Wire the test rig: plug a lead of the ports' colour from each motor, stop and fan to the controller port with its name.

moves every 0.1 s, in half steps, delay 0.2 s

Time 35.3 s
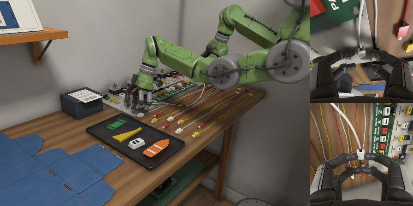C524 R559576512476596516428471563011t518486630i518513630m482506629r482494629e638541466 L478600459469593482551500414027t518522630i518478631m482479631r482521631e552548416

hold
hold
hold
hold
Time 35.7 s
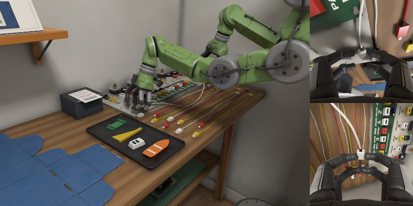C524 R559576512476596516428471563011t518486630i518513630m482506629r482494629e638541466 L478601459469593482551500414027t518521630i518479631m482479631r482521631e552548416

hold
hold
L500494498
L500490498
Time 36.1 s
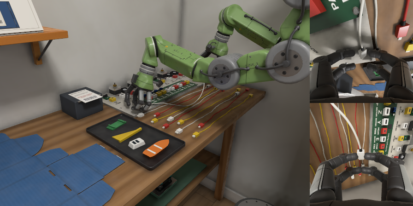C524 R559576512476596516428471563011t518486630i518513630m482506629r482494629e638541466 L478601459469593482551500414027t518521630i518479631m482479631r482521631e552548416

L502484500
L502474500
L502444500
L502416498
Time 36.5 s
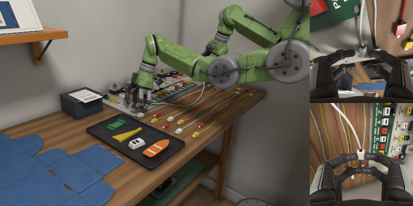C524 R559576512476596516428471563011t518486630i518513630m482506629r482494629e638541466 L478597459469593482551501414027t518521630i518479631m482479631r482521631e552547416

L500414498
L500436498
L500466498
hold
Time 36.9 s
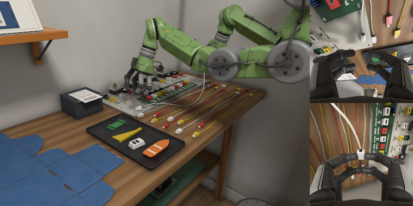C524 R559576512476596516428471563011t518486630i518513630m482506629r482494629e638541466 L478582459469593482551501414027t518521630i518479631m482479631r482521631e551541417

hold
L502498500
hold
Lt500497503i500503501m500503501r500497501
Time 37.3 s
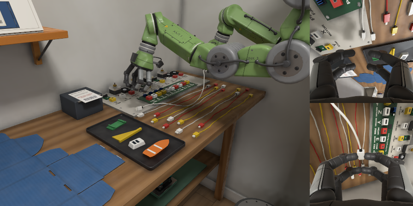C524 R559576512476596516428471563011t518486630i518513630m482506629r482494629e638541466 L478581459469593482551500414027t518521630i518479631m482479631r482521631e551541417

hold
Li500503501m500503501r500497501
Lt500499501i500503501m500503501r500497501
Lt500500501i500503501m500503501r500497501
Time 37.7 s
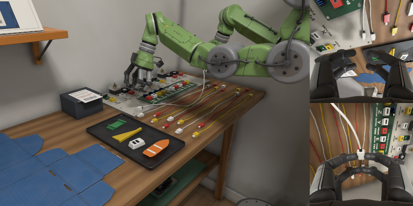C524 R559576512476596516428471563011t518486630i518513630m482506629r482494629e638541466 L478580459469593482551500414021t518519633i518481632m482482632r482518632e551541417

Lt500500501i500502501m500503501r500497501
Lt500500501i500500501m500503501r500497501
Lt500500501i500499502m500503501r500497501
Lt500500501m500503501r500497501
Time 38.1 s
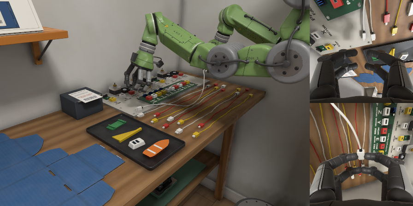C524 R559576512476596516428471563011t518486630i518513630m482506629r482494629e638541466 L478580459469593482551500414019t518518634i518484633m482485633r482515633e551541417

Li500499502m500503501r500497501
Lt500501501i500499502m500503501r500497501
Li500499502m500503501r500497501
Li500498502m500503501r500497501
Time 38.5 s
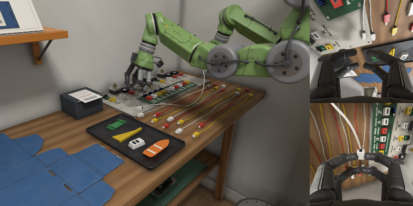C524 R559576512476596516428471563011t518486630i518513630m482506629r482494629e638541466 L478580459469593482551500414021t518519635i518482635m482488634r482512634e551541417

R497498493499498506500 L506496501502506500500t500500501i500498502m500502501r500497501
R490498486494496513500e507518497 L515492508504516499500i500498502m500500502r500497501e505500497
R480498475486494524500 L526484516509530497500i500498502
R469496463478492537500 L537478524513542494500i500498502m500499502r500499502
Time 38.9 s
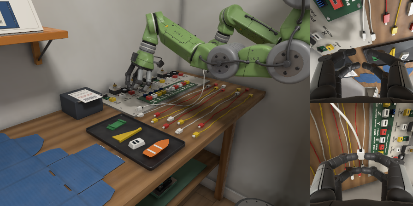C524 R558576510472595514429470563011t518486630i518513630m482506629r482494629e639543466 L479580460469594485547501412024t518519637i518480638m482491636r482508636e552541417

R462498456475492545500t500504497i500495497m500496498r500504498 L542474529515550494500i500498502m500498502
R461504452475492547500i500493497m500495498r500505498 L542474529515552492500i500498502r500501502
R455516449473490546500t500505497i500492496m500494497r500506497 L542474529515554492500i500498502m500498502r500502502
R450530444473490546500t500505497i500491496m500493496r500507496 L544474527517554493500t500501501i500498502r500502502
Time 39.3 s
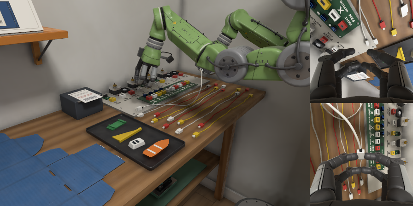C524 R550576503449586500434461564010t518487630i518513630m482506629r482494629e643546464 L486576465470595502520508402026t518519637i518477640m482489638r482508638e556542413

R453534448477492543500t500506496i500490495m500492495r500508495e516520488 L547476523515552492500i500498502m500498502r500502502e511510483
R464530456483494534500t500507496i500489494m500491494r500509494 L552476520515552492500t500502503i500497502m500498502r500502502
R478520470488496523500 L558476515515552492500t500503504r500502502
R490508484494498511500m500491495r500509495 L566474508515554492500t500504504i500497502m500498502r500502502
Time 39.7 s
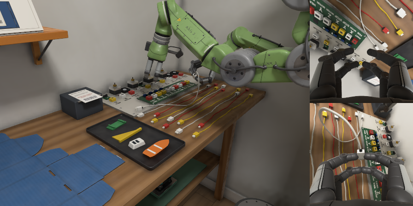C524 R539582491425563481444454568010t518487630i518513630m482506629r482494629e649553460 L497570472481595525478521405031t518520638i518474643m482486641r482510640e560544408

Rt500505497i500491496m500492496r500508496 L570474503515554492500t500504504m500498502r500502502
Rt500503499i500494498m500496498r500504498 L573476499515552492500t500504503i500497501r500502502
Rt500502499i500496498r500503498 L577478498516552490500t500505503i500497501m500498502r500502502
L580476496516554490500t500505503m500498502r500502502
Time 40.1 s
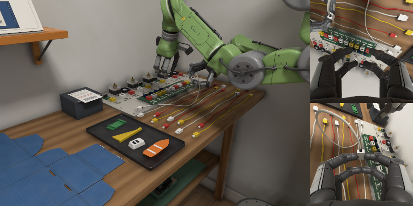C524 R538583489422559479445453569010t518487630i518513630m482506629r482494629e650554459 L512565473498592540445532423039t518526644i518471645m482484643r482513643e564543403

Rm500497498 L580480496515552492500t500504502i500498501m500498502r500502502
Rt500503498 L577488500513550492500i500498501m500497502r500502502
L566502504511540494500r500503502
L545522509505522495500m500498501r500502501
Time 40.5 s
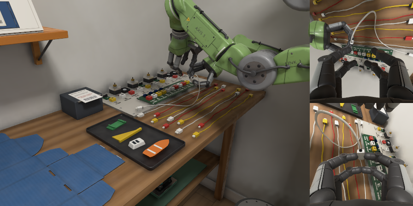C524 R538583489422559479445453569011t518486630i518513630m482506629r482494629e650554459 L529560473519586547423543452047t518531647i518468646m482481646r482516646e568542399

L527530510503508496500
L515526508
L507516505
hold
